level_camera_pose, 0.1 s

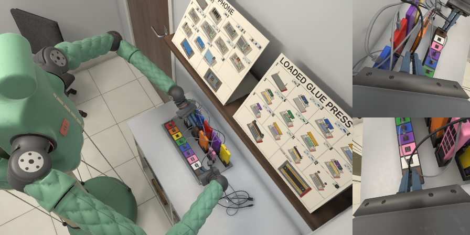R 97 1555 649, -35 70 62, 87 0 49, 7. L 66 1471 901, 50 71 -51, -72 0 -70, 8. Base. Camera 1625, -2 84 54, 100 3 0
R524889412465570562587500549007 L517868475550571449428500430008 B500500500

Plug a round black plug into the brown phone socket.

R524891412466571561587500549000 L517870475549571450428501430000
